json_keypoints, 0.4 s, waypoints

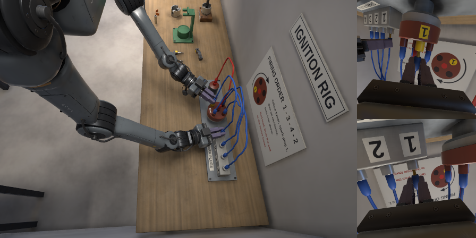R 492 -123 118, 93 32 -20, -32 95 0, 14. L 456 29 144, 82 -54 -21, 55 83 0, 14. Base. Camera 263 -459 925, 4 43 -90, 100 4 6
{"right": {"points": [380.9, -161.3, 142.6, 497.6, -139.4, 118.2, 486.7, -107.3, 118.3]}, "left": {"points": [357.7, 93.9, 168.9, 465.0, 43.2, 144.2, 446.2, 14.9, 144.2]}, "base": [0.0, 0.0, 0.000]}

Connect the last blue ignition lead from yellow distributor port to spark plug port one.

{"right": {"points": [380.7, -160.6, 137.6, 495.3, -133.0, 113.1, 489.0, -114.1, 113.1]}, "left": {"points": [358.0, 93.7, 165.0, 461.4, 37.2, 140.2, 450.3, 20.6, 140.2]}, "base": [0.0, 0.1, 0.000]}
